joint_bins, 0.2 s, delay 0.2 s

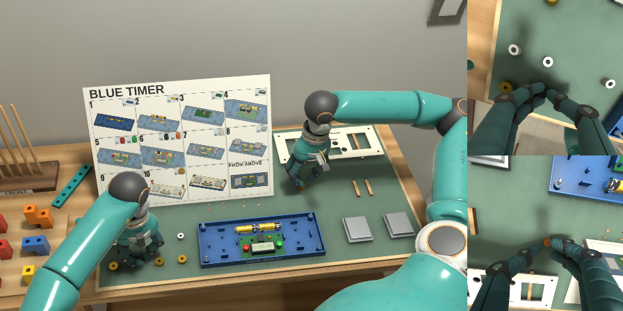R joints 104 84 -60 117 100 -93 -13, 468 -249 53, 2 2 -100, 31 95 3, 16, tips 0 -17 146, 12 16 147, -12 16 147. L joints 115 67 -74 102 -83 92 -42, 525 178 30, 1 2 -100, -23 -97 -3, 1, tips 0 10 145, 12 -9 147, -12 -7 147. Torso joints 351. Base. Camera -39 354 985, 53 -40 -74, -60 -80 1

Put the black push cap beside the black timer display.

125 134 129 144 111 136 132 31 128 128 128 128 128 128 128 128 128 134 122 130 129 133 134 123 0 128 128 128 128 128 128 128 128 128 129 128 128 128
